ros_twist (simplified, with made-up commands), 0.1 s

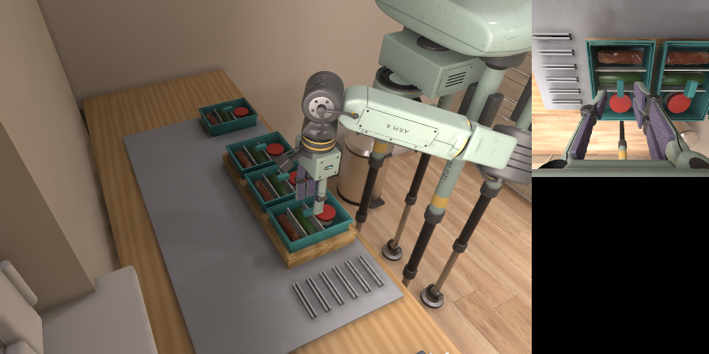R 565 159 126, 0 0 -100, 0 -100 0, 41. Base. Camera 897 640 715, -31 -67 -67, -90 43 0

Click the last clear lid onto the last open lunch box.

twist: {linear: {x: 0.002, y: 0.006, z: 0.139}, angular: {x: 0.00, y: 0.00, z: 0.00}}
gripper: {position: 0.055}
cmd_vel: {linear: {x: 0.000, y: 0.000}, angular: {z: 0.00}}
